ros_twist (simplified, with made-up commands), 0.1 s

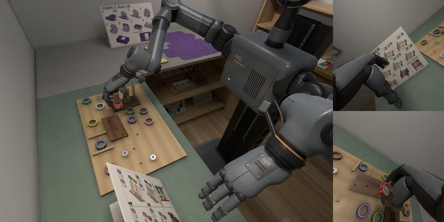R 631 -195 142, 1 0 -100, 98 -17 1, 37, tips 16 19 123, 26 73 125, 6 71 124, -13 41 59. L 499 322 269, 0 0 -100, -100 0 0, 96, tips 17 13 122, 29 -106 123, 6 -107 125, -18 -107 121. Base. Camera 707 388 660, -34 -62 -71, -90 44 5

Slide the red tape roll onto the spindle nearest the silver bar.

right_twist: {linear: {x: -0.132, y: -0.228, z: 0.071}, angular: {x: 0.02, y: -0.01, z: -0.68}}
right_gripper: {position: 0.022}
right_thumb: {thumb_x: 0.000, thumb_y: 0.000, thumb_z: 0.000}
right_index: {index_x: 0.000, index_y: 0.000, index_z: 0.000}
right_middle: {middle_x: 0.000, middle_y: 0.000, middle_z: 0.000}
right_ring: {ring_x: 0.000, ring_y: 0.000, ring_z: 0.000}
left_twist: {linear: {x: 0.000, y: 0.000, z: 0.000}, angular: {x: 0.00, y: 0.00, z: 0.00}}
left_gripper: {position: 0.096}
left_thumb: {thumb_x: 0.000, thumb_y: 0.000, thumb_z: 0.000}
left_index: {index_x: 0.000, index_y: 0.000, index_z: 0.000}
left_middle: {middle_x: 0.000, middle_y: 0.000, middle_z: 0.000}
left_ring: {ring_x: 0.000, ring_y: 0.000, ring_z: 0.000}
cmd_vel: {linear: {x: 0.000, y: 0.000}, angular: {z: 0.00}}
